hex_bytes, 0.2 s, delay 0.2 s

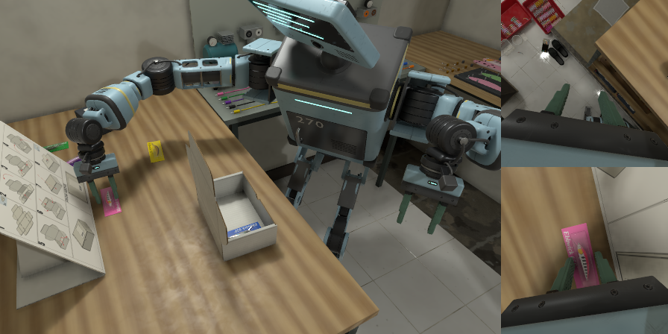R -431 713 733, 10 97 -22, -91 0 -42, 39. L 369 588 517, -16 94 -30, -88 0 48, 54. Base. Camera 1550, 0 63 77, 100 1 0

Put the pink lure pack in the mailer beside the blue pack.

8088007DF800800800C8380080080080080080081A800800800
